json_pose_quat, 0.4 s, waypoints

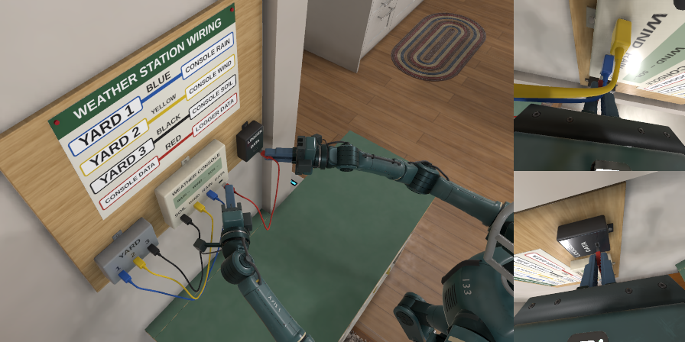R 700 108 440, 81 58 0, 0 0 -100, 8. L 702 268 439, 73 -68 0, 0 0 100, 8. Base. Camera 255 697 1304, 40 -48 -79, -78 -63 -1
{"right": {"position": [0.700, 0.108, 0.440], "rotation": [0.628, -0.629, 0.323, -0.326], "gripper": 0.008}, "left": {"position": [0.702, 0.268, 0.439], "rotation": [0.649, 0.649, 0.279, 0.282], "gripper": 0.008}, "base": [0.000, 0.000, 0.000]}

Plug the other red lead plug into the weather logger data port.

{"right": {"gripper": 0.000}, "left": {"gripper": 0.000}}
